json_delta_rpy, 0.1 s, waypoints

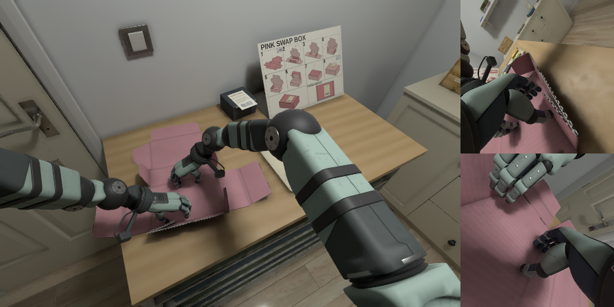R 566 11 15, 5 1 -100, 2 100 1, 45, tips 13 11 105, 18 69 106, 4 68 105, -11 69 102. L 441 58 36, 1 -8 -100, -8 99 -8, 43, tips 12 -12 105, 18 -68 106, 3 -68 105, -10 -68 102. Base. Head -14 49. Camera 126 -20 636, 64 -16 -75, -25 -97 0

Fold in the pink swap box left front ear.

{"right": {"position": {"x": -0.4, "y": 0.0, "z": -12.6}, "rotation": {"roll": -0.1, "pitch": 0.4, "yaw": 0.1}, "grip": 0.38, "thumb": {"thumb_x": -2.0, "thumb_y": 6.0, "thumb_z": -0.4}, "index": {"index_x": -0.4, "index_y": 1.5, "index_z": -0.4}, "middle": {"middle_x": 0.0, "middle_y": 0.2, "middle_z": 0.0}, "ring": {"ring_x": 0.0, "ring_y": 0.3, "ring_z": 0.0}}, "left": {"position": {"x": 26.8, "y": 24.1, "z": 10.0}, "rotation": {"roll": 0.0, "pitch": 0.1, "yaw": 0.0}, "thumb": {"thumb_x": 1.2, "thumb_y": -1.0, "thumb_z": 0.0}, "index": {"index_x": 0.4, "index_y": -0.1, "index_z": 0.0}, "middle": {"middle_x": 0.0, "middle_y": -0.3, "middle_z": 0.0}, "ring": {"ring_x": -0.1, "ring_y": 0.0, "ring_z": 0.0}}, "base": {"forward": 0.3, "left": 0.5, "turn_left": 0.0}, "head": {"pan": 1.0, "tilt": -0.1}}
